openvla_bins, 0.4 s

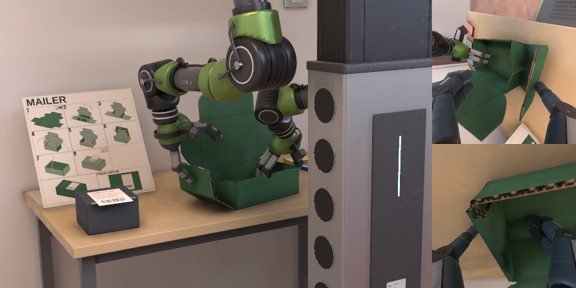R 165 98 1853, -13 91 41, -83 13 -54, 85, tips 0 -52 146, 12 48 147, -12 50 146. L -32 33 1672, 58 55 60, -50 82 -27, 105, tips 0 62 146, 12 -60 147, -12 -60 147. Base. Camera 492, -3 -98 -20

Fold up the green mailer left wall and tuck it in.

128 128 128 128 128 128 193 128 128 128 128 129 128 128 128 128 140 149 142 141 131 111 210 128 128 128 128 128 128 128 128 128 128 128 128
